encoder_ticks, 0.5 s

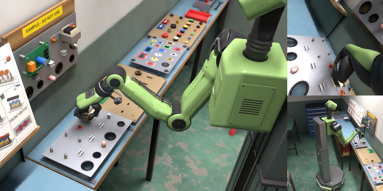R joints 19 -5 108 -89 -19, 556 -124 85, 5 -11 -99, 96 29 1, 1, tips 17 34 106, 19 56 108, 7 44 67, -10 41 60. Torso joints 721. Base. Camera 327 834 1011, 2 -77 -63, -99 -9 8
2262,1992,3281,1033,1832,1,17,34,106,19,56,108,7,44,67,-10,41,60,721,0,0,2048

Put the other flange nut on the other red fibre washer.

2289,2008,3158,1126,1838,0,17,36,106,19,53,106,7,44,68,-10,41,59,721,0,0,2048
